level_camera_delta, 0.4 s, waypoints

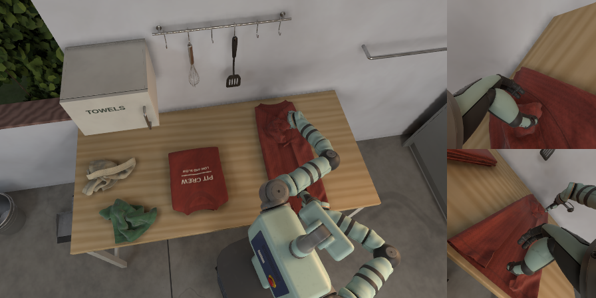R 375 1434 465, 0 100 0, -16 0 99, 40, tips 12 13 105, 18 66 105, 3 66 105. L 378 1469 937, -1 100 0, -1 0 -100, 49, tips 13 -8 105, 18 -70 105, 3 -70 106. Base. Camera 2335, 0 89 46, 100 0 0

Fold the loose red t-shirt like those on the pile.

R500500500500500500501t500500500i500500500m500500500 L501535501500500499502t500501500i500499500m500499500 B500500500
